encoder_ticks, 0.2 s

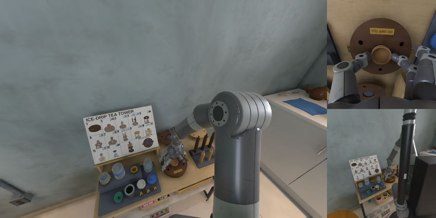R joints -1 27 19 123 -23 37 -95, 476 144 52, -1 2 -100, -43 90 2, 54, tips 0 -40 176, 30 94 176, 0 37 178, -30 94 176. Torso joints 645. Base. Camera 27 167 811, 81 9 -58, 12 -99 0
2032,2352,2264,3448,1788,2474,964,54,0,-40,176,30,94,176,0,37,178,-30,94,176,645,0,0,2048

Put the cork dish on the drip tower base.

2036,2354,2267,3450,1792,2471,959,55,0,-42,176,30,94,176,0,38,178,-30,94,176,645,0,0,2048
